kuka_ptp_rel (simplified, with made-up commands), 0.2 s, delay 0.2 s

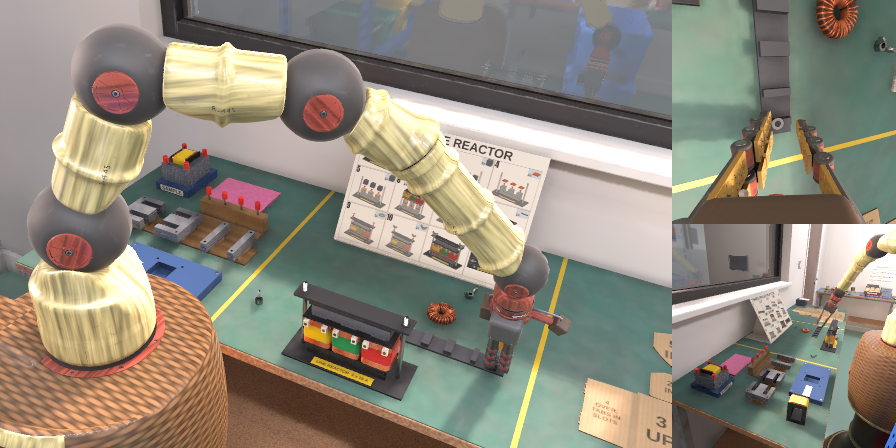R joints 57 21 63 52 31 36 -174, 468 -521 42, 35 2 -94, 94 5 35, 30. Torso joints 257. Base. Camera -445 -601 878, 75 35 -56, 46 -89 6

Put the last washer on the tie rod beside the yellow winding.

PTP_REL {A1 -1.41, A2 1.29, A3 -2.94, A4 0.57, A5 -6.95, A6 1.58, A7 7.27}
GRIP(33.0)
